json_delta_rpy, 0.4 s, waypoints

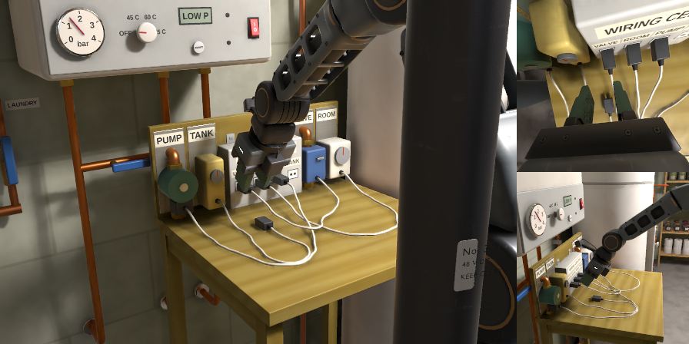R 576 160 89, 52 16 -84, 31 -95 0, 33. Camera -315 354 383, 93 -21 -30, -23 -97 -3

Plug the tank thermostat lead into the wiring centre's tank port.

{"arm": {"position": {"x": -64.0, "y": 7.5, "z": -24.8}, "rotation": {"roll": 0.1, "pitch": 0.5, "yaw": -1.1}, "grip": 0.40}}
